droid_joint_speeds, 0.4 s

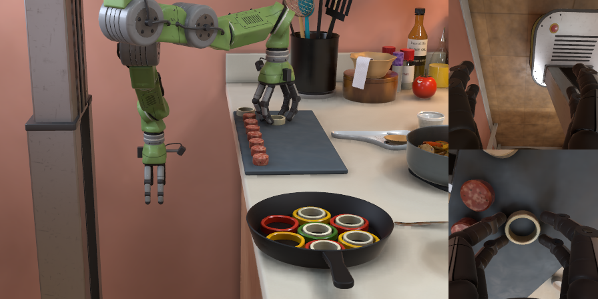R joints -44 -2 70 25 37 -113 50, 419 131 945, 1 0 -100, 86 52 0, 44, tips 18 -30 147, 18 30 147, -18 30 147, -18 -30 147. L joints 86 -55 43 64 16 -61 20, 86 284 678, 0 0 -100, 0 -100 0, 126, tips 18 74 147, 18 -74 147, -18 -74 147, -18 74 147. Torso joints 828. Base. Camera 211 -1710 1455, 4 95 -31, 100 -4 0

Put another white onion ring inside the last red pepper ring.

[0.00, 0.00, 0.00, 0.00, 0.00, 0.00, 0.00, 0.77, 0.000, 0.011, 0.000, 0.000, -0.013, 0.000, 0.000, -0.010, 0.000, 0.000, 0.013, 0.000, 0.00, 0.00, 0.00, 0.00, 0.00, 0.00, 0.00, 0.00, 0.000, 0.000, 0.000, 0.000, 0.000, 0.000, 0.000, 0.000, 0.000, 0.000, 0.000, 0.000, 0.000, 0.000, 0.000, 0.000]
